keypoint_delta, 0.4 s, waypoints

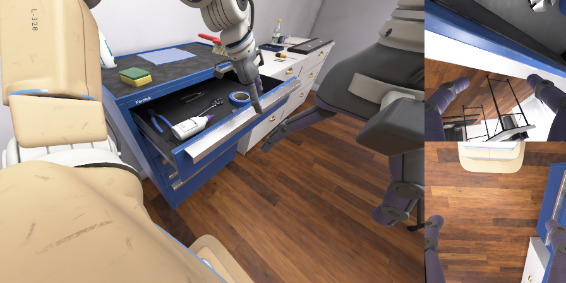R 141 168 106, 0 100 0, -70 0 72, 126, tips 0 -74 146, 0 74 147. L 140 206 384, 50 85 16, 15 -27 95, 73, tips 0 48 146, 0 -41 147. Camera 349, 0 71 71, 100 0 0

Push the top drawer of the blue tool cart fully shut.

R500500500 L510512416509508461472506512t500492500i500514498
